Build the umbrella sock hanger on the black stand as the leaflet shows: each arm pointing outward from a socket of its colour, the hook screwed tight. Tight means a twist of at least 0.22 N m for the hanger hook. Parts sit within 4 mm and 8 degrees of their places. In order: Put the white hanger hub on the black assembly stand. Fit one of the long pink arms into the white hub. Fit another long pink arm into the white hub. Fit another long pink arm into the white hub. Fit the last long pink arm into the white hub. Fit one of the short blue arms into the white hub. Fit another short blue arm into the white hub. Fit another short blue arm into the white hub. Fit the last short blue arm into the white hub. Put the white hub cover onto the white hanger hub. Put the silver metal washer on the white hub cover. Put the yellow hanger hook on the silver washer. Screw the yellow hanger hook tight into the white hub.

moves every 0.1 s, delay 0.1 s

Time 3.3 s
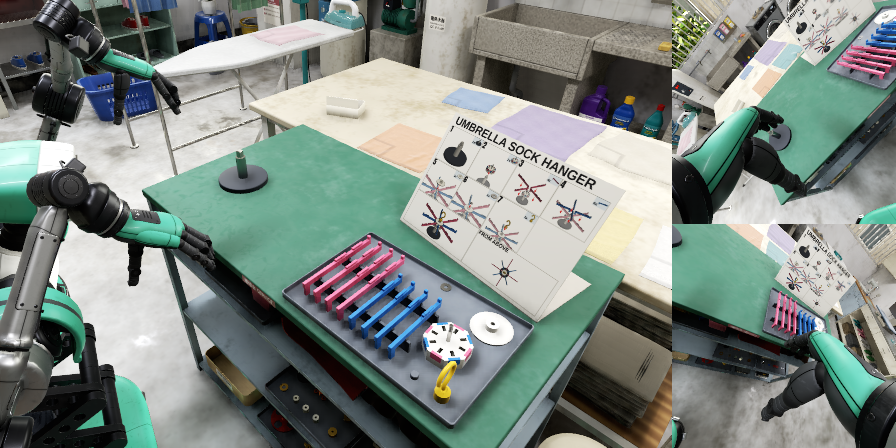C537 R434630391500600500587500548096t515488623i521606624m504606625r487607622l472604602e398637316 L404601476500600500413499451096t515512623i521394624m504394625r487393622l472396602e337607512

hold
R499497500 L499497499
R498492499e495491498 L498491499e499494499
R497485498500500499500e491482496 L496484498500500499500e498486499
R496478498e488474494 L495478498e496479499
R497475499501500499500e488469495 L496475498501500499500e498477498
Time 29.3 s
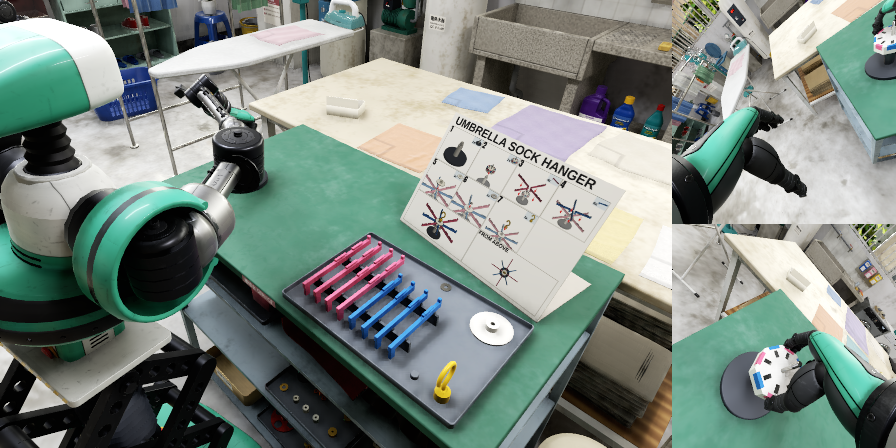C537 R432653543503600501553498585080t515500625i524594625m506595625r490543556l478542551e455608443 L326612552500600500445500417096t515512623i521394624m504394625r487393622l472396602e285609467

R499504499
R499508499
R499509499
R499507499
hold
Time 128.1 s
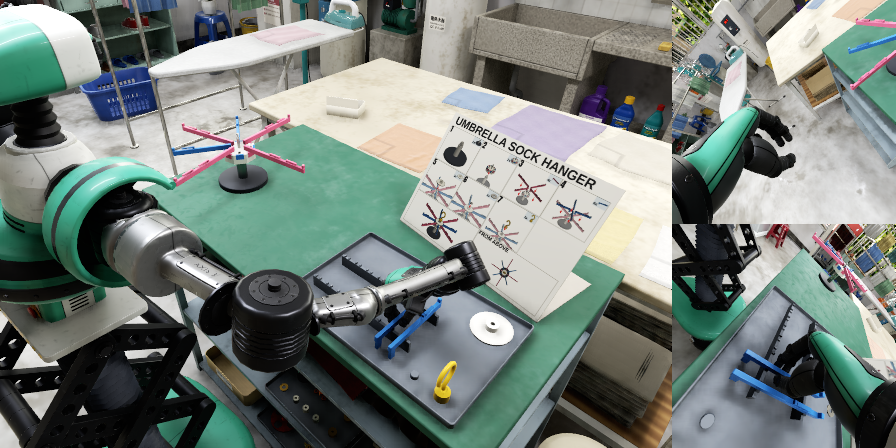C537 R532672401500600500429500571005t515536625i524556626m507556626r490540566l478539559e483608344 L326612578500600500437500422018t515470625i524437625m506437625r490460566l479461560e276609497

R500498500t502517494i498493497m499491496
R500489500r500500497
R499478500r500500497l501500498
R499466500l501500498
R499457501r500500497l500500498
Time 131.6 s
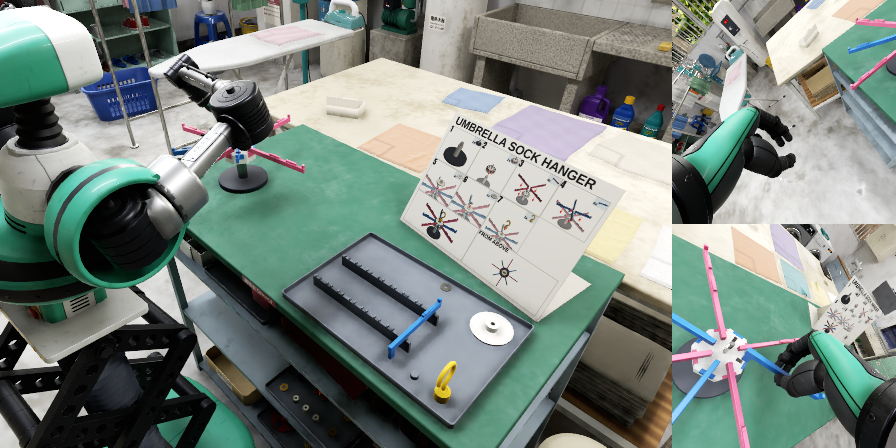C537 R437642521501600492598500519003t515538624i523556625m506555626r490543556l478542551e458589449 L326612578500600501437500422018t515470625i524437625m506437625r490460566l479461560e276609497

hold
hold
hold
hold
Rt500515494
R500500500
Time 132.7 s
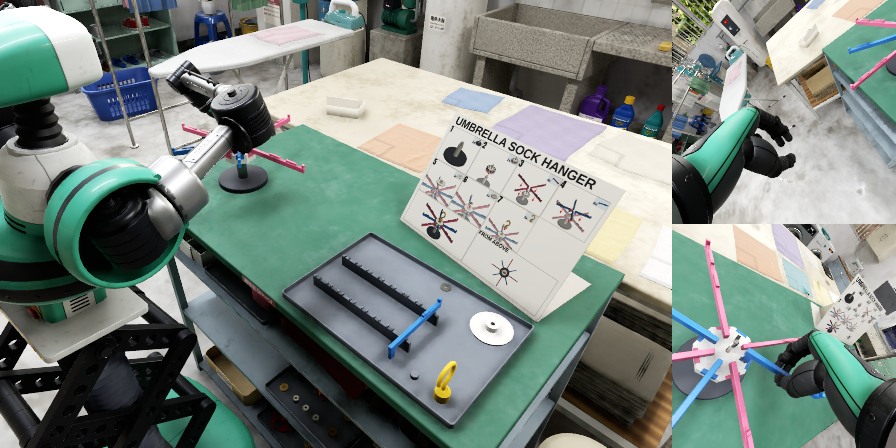C537 R437646522501600492598500520003t514538624i523556625m506556626r490543556l478542551e459590450 L326612578500600500437500422018t515470625i524437625m506437625r490460566l479461560e276609497

R500503500
R500503500501499498500
R499503500501499497500e500506501
R498504499503498497500e503508500
R498506498504498497500e505509499
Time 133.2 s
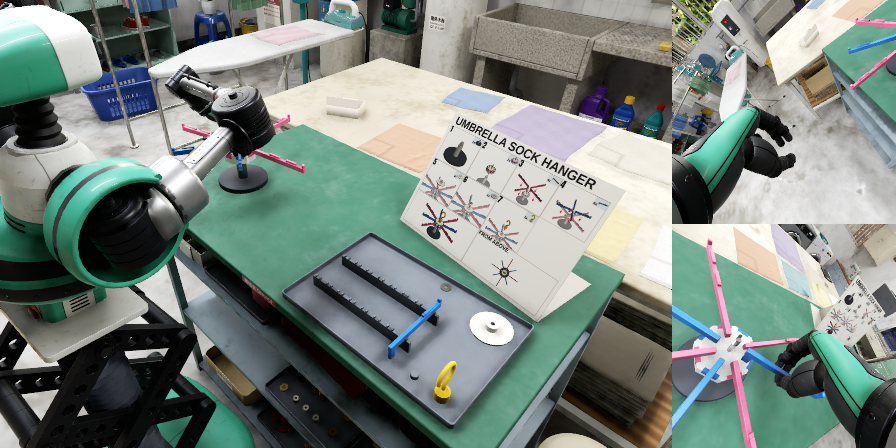C537 R437647522504600494598497521003t514538624i523556625m506556626r490543556l478542551e459592450 L326612578500600501437500422018t515470625i524437625m506437625r490460566l479461560e276609497

hold
hold
hold
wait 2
R500500500
R501501500500501501500
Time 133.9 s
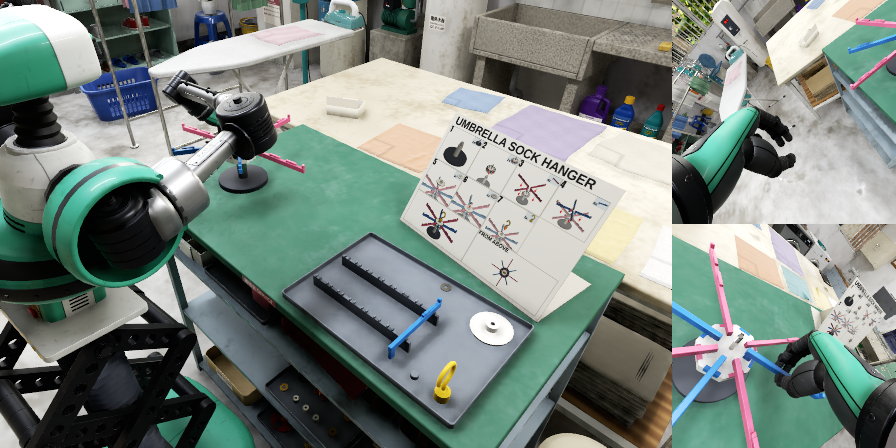C537 R437648522506600496597495522003t514538624i523556625m506555626r490543556l478542551e460594450 L326612578500600500437500422018t515470625i524437625m506437625r490460566l479461560e276609497

hold
hold
R500500500500500501500
R500501499499500502500
R500504499
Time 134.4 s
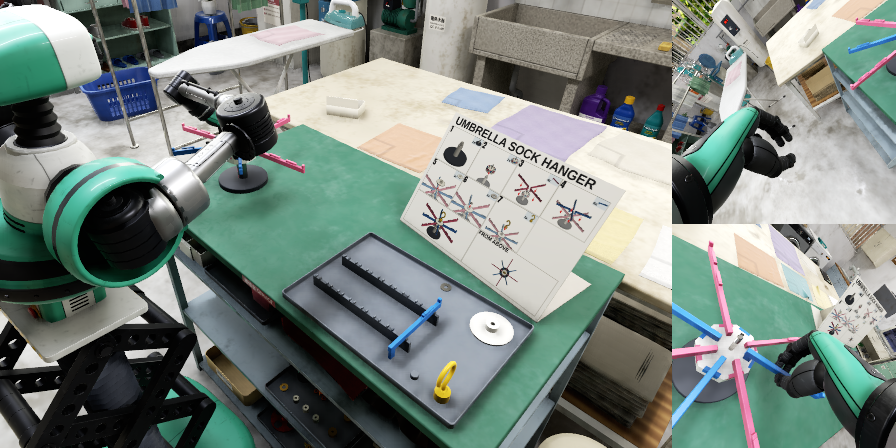C537 R437649522505600496598496521003t514538624i523556625m506555626r490543556l478542551e460594449 L326612578500600500437500422018t515470625i524437625m506437625r490460566l479461560e276609497

R500507500
R500509500
R500508500
R500505500
R500502500
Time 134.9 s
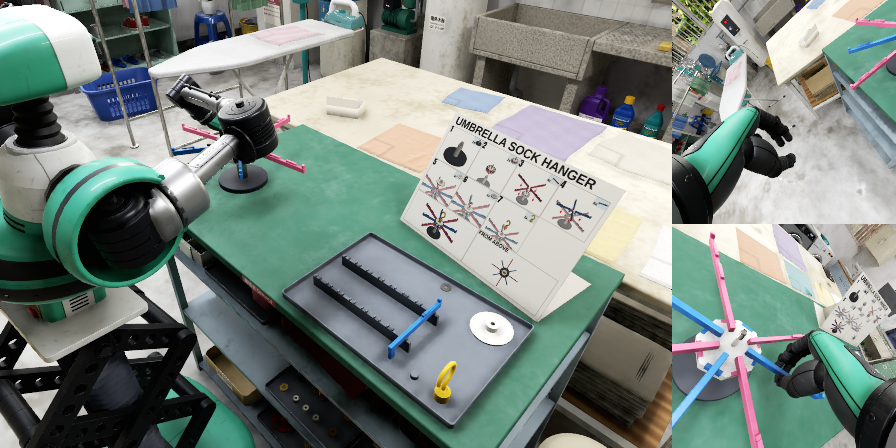C537 R437653522504600495598497521003t514538624i523556625m506555626r490543556l478542551e460596450 L326612578500600500437500422018t515470625i524437625m506437625r490460566l479461560e276609497

hold
hold
hold
Rt501513496i499493498m500493497
Rt500506498i500497499m500497499
Rt500499500i500501500m499500500
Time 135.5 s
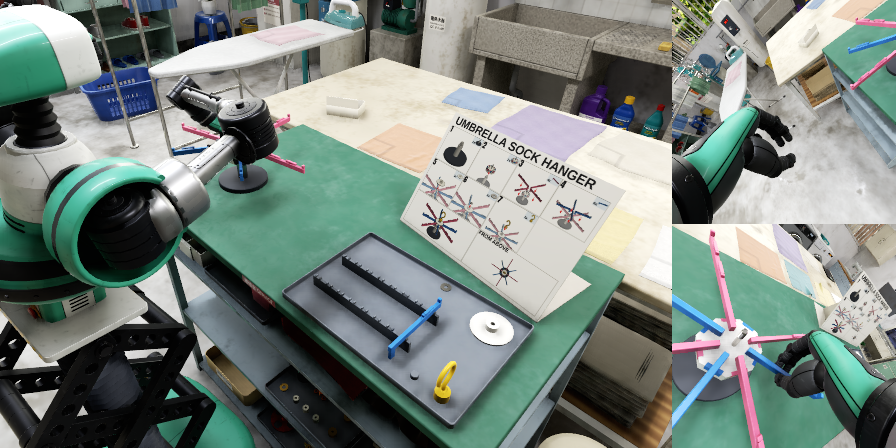C537 R437653522504600495598497521004t514537624i524555625m507556626r490543556l478542551e460596450 L326612578500600501437500422018t515470625i524437625m506437625r490460566l479461560e276609497

Rm500501500
Rt500499500i500502500m500502500
Rt500498500i500502500m500503500
Rt500496500i500504500m500504500
Rt501495500i500505500m500506499r500498503l501498504
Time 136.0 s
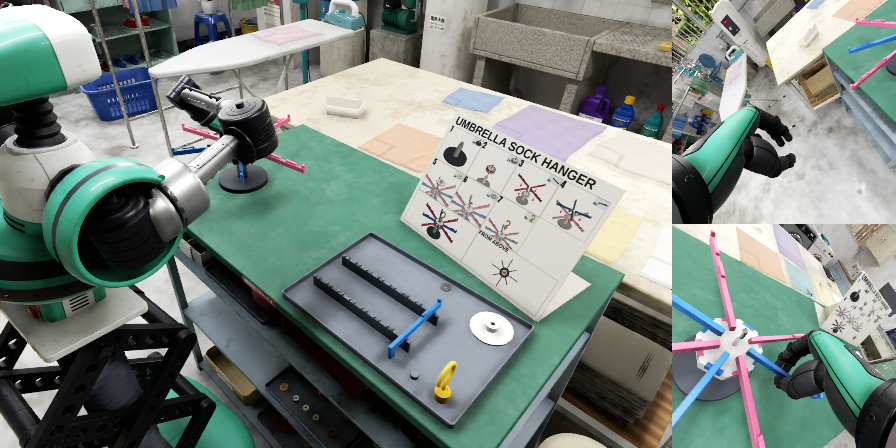C537 R437653522504600495598497521010t514534624i524559625m506559626r490543556l478542551e460596450 L326612578500600500437500422018t515470625i524437625m506437625r490460566l479461560e276609497

Rt501497500r500497504l500499503
Rr500499505l501498506
Rr500499503l500499503
Rl500500503
Rm500499500r500500502l500500502
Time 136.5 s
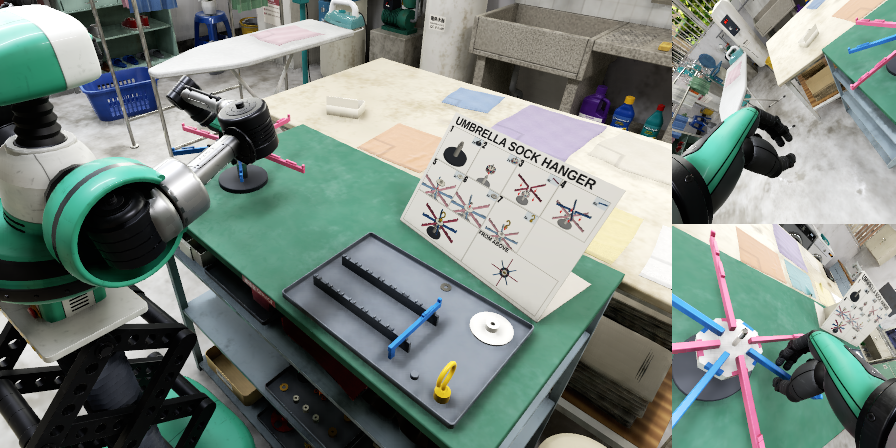C537 R437653522504600495598497521018t515531624i524563625m506564625r490540562l478540557e460596450 L326612578500600500437500422018t515470625i524437625m506437625r490460566l479461560e276609497

R500493499r500500502
R500483499r500500502
R501469498r500500502l501500501e500482496
R504460495500498500500r500500502e502469491
R512461484500492500500r500500502e517468480
R523470470500486500500l500499501e535477465
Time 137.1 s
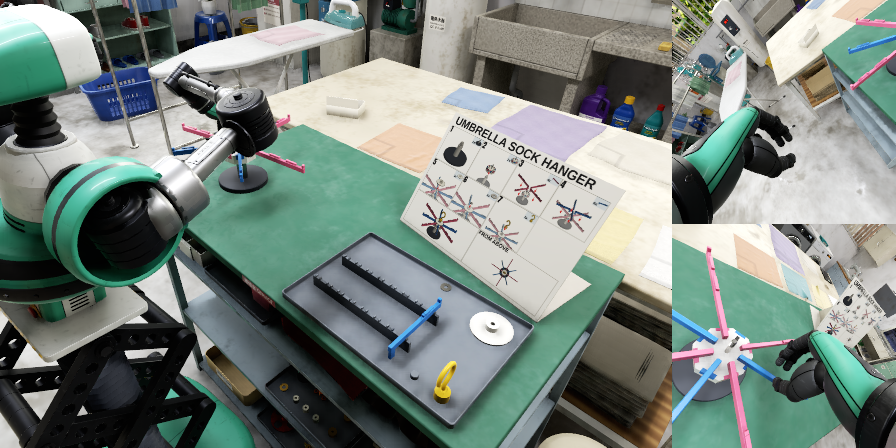C537 R438640521504600496597497523017t515531624i524563625m506563625r490540565l479540559e463586446 L326612578500600500437500422018t515470625i524437625m506437625r490460566l479461560e276609497

R533483458500480501500e551489449
R538497451500477501500e555498437
R540506448500476501500e552506428
R539508447500475501500e545514421
R539509448500475501500e537522415
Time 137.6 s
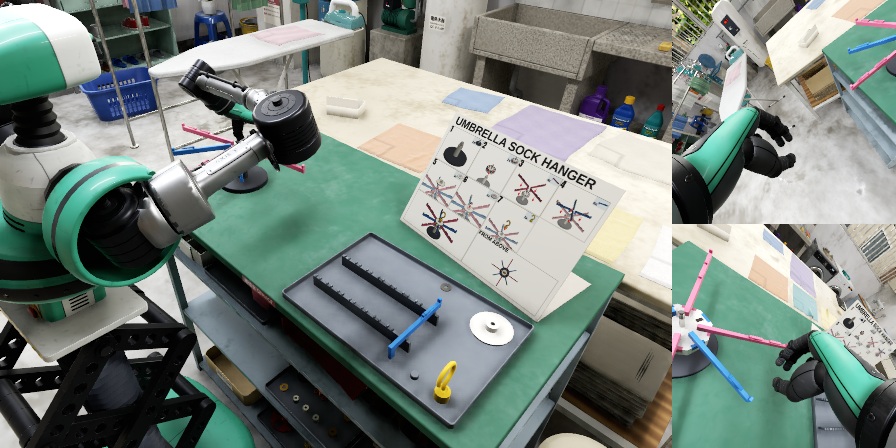C537 R456636499504600498582498557017t515531624i524563625m506563625r490540566l478539560e489586414 L326612578500600500437500422018t515470625i524437625m506437625r490460566l479461560e276609497

R540508448500475500500e525524410
R540508448500476500500e512525406
R540508447500476501500e498526407
R540507448500475501500
R540507448500475501500
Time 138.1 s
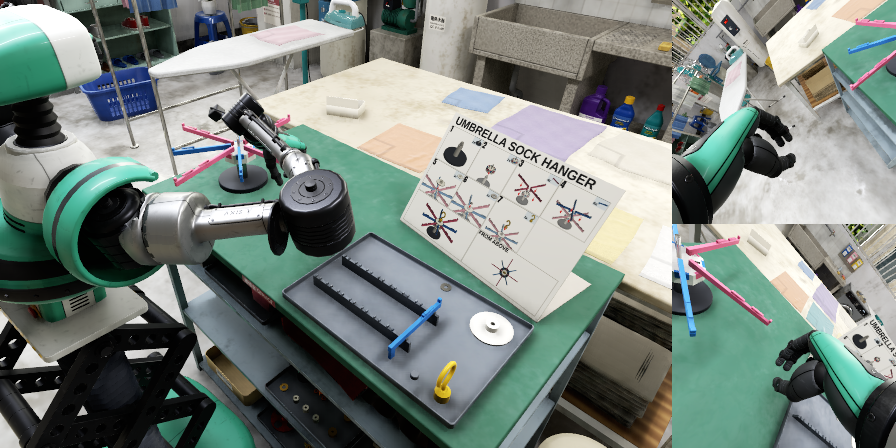C537 R476640473504600500550498587017t515531624i524563625m506563625r490540566l478539560e493599367 L326612578500600500437500422018t515470625i524437625m506437625r490460566l479461560e276609497

R540508448499475501500
R541508448499475501500
R541508449500475500500
R541507449500475500500e473512467
R541508449499475500500e480510478
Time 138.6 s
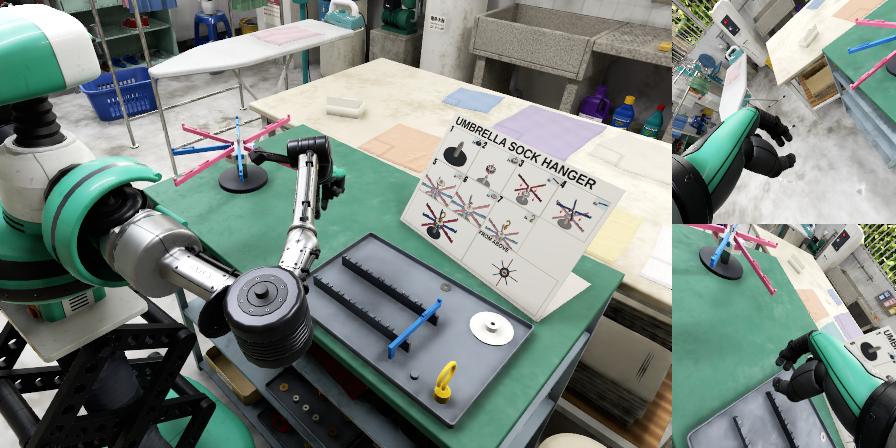C537 R496644447502600501509499600017t515531624i524563625m506563625r490540566l478539560e478608339 L326612578500600500437500422018t515470625i524437625m506437625r490460566l479461560e276609497

R541508449499474500500e488508488
R540508449499474500500e494504495
R540508448499474501500e500501501
R540508448499474501500e506498507
R540508449499474500500e511496512
